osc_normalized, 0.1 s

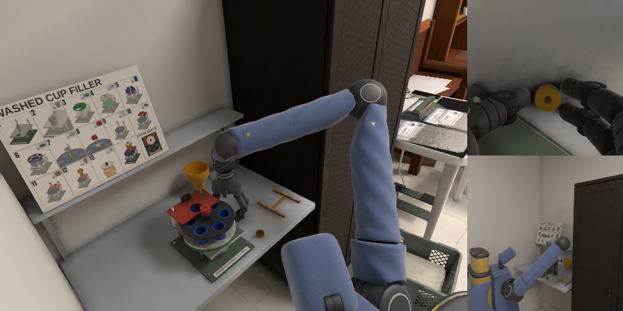R 616 -145 22, 0 0 -100, -70 -71 0, 32, tips 0 -28 176, 15 26 178, -15 27 178. Base. Camera -143 290 838, 71 -45 -54, -58 -81 -10

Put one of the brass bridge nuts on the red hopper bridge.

[0.000, 0.000, 0.000, 0.000, 0.000, 0.000, 0.60, 0.000, 0.008, 0.001, 0.000, -0.012, 0.004, 0.000, -0.016, 0.000, 0.000, 0.000, 0.000]
